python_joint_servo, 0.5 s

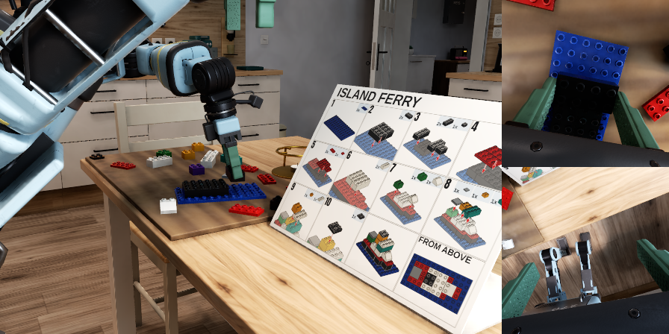R joints 167 39 -85 97 128 -115 67, 419 -199 371, 0 0 -100, 0 -100 0, 110. L joints 140 42 -103 114 88 -78 64, 524 170 71, 20 -3 -98, -14 -99 0, 62. Torso joints 263. Base. Camera 190 -823 341, 34 91 -25, 94 -35 0
right.servo_j([2.918, 0.688, -1.486, 1.688, 2.241, -2.002, 1.177])
right.gripper.move(0.110)
left.servo_j([2.442, 0.730, -1.792, 1.982, 1.529, -1.355, 1.118])
left.gripper.move(0.062)
torso.move(0.263)
base.move(0.000, 0.000, 0.000)

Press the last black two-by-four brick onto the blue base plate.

left.servo_j([2.416, 0.731, -1.802, 1.986, 1.497, -1.337, 1.131])
left.gripper.move(0.052)
